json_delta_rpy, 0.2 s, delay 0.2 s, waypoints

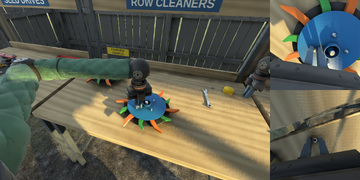R 908 -453 13, 0 0 -100, -99 10 0, 21. L 565 147 66, 0 0 -100, 58 -82 0, 12. Base. Camera 145 26 521, 74 25 -63, 31 -95 0

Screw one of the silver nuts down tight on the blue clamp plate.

{"right": {"position": {"x": 0.1, "y": -0.2, "z": 0.6}, "grip": 0.20}, "left": {"position": {"x": -0.2, "y": -0.3, "z": 0.5}, "rotation": {"roll": 0.0, "pitch": 0.1, "yaw": -47.8}, "grip": 0.00}, "base": {"forward": 0.0, "left": 0.1, "turn_left": 0.0}}
